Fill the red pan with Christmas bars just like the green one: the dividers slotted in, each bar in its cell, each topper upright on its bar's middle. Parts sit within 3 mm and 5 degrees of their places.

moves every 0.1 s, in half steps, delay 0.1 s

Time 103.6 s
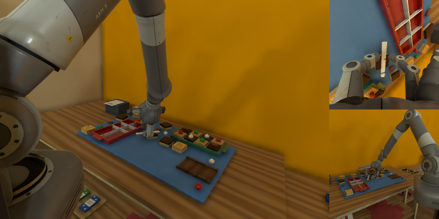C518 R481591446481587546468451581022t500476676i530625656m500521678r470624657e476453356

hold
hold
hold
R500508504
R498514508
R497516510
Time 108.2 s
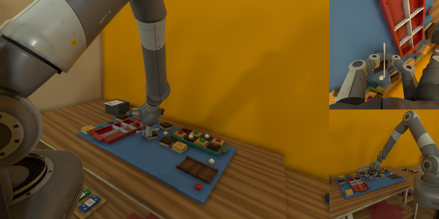C518 R480594449481587546467450580000t500488676i530623658m500511679r470623658e477456358

Ri500493505r500492506
R500498500498500499500t500504498i500492506m500494497r500492506
R500490500497500498500i500492506m500493497r500492506
R496486503490500497500i500492505r500492505
R498490503482500495500i500492505r500492505
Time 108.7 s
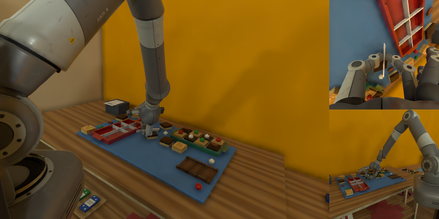C518 R480592449482588543467453582000t500488675i530611667m500510678r470611667e472454360

R497492505475500491500i500492505r500492505e429494540
R497490505470500488500i500493504r500493504e425500543
R497490505468500487500i500494504r500494503
R497490505468500484500
R500490504469500485500
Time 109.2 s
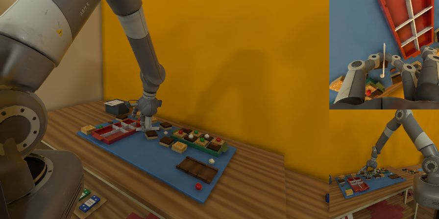C518 R480589450492598518463480591000t500488675i530602673m500510678r470601673e453455372

R498492503472500489500
R498494503478500490500
R499496502486500492500
R499496502491500495500
hold
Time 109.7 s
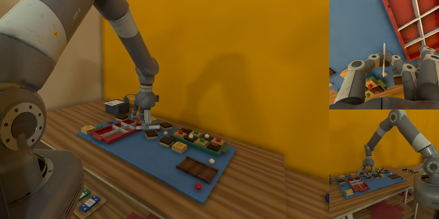C518 R480588450500600500463500593000t500488675i530601674m500510678r470600673e445459379

hold
hold
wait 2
R487490499500506500500
R472480500502514501500
R455482502502524501500
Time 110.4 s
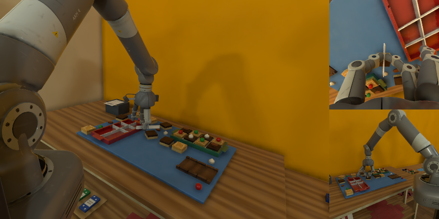C518 R478586450500600500466500594000t500488675i530601674m500510678r470600673e443458377

R443490503503532499500
R436494503503538499500
R435496502503542499500
R437498501503544499500
R438500504504544497500
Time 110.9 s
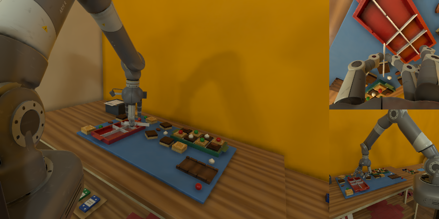C518 R462584451501600503500497600000t500488675i530601674m500510678r470600673e431455375

R438500504504544497500
R436502503504544497500
R437506501504542497500
R437510501504540497500
R441514503501536498500
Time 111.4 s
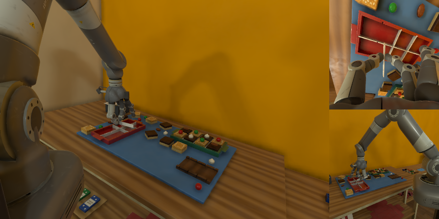C518 R444585452506600505541493591000t500488675i530601674m500510678r470600673e417456373

R448520503501530498500
R467526502501520498500
R486528501500512500500
R497518501502506501500
R500506500
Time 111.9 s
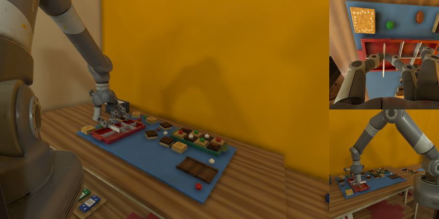C518 R434591453508600504560492580000t500488675i530601674m500510678r470600673e410460376

hold
R500500500
hold
hold
hold
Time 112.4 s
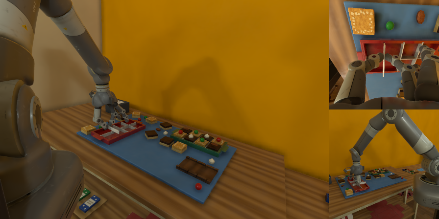C518 R434591453508600505560491580000t500488675i530601674m500510678r470600673e410459376

R502504501501500503500
R503508499503500504500
R503508499503500504500
R499504502
R499504502
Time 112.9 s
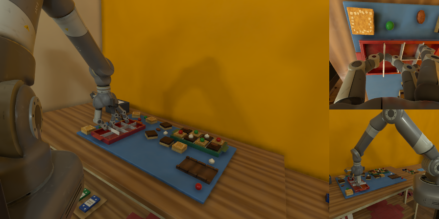C518 R435593453505600506560492579000t500488675i530601674m500510678r470600673e411459376

R502504501
R503502499
R501502498
R499502497499500497500
R499504497
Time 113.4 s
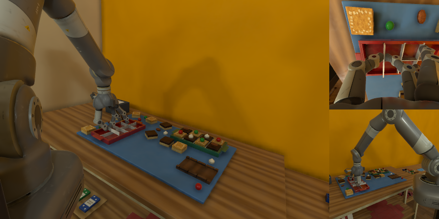C518 R435594453506600506560492579000t500488675i530601674m500510678r470600673e411460377

R500504500499500497500
R502504501
R499504502498500499500
R499504502498500499500
R499502502
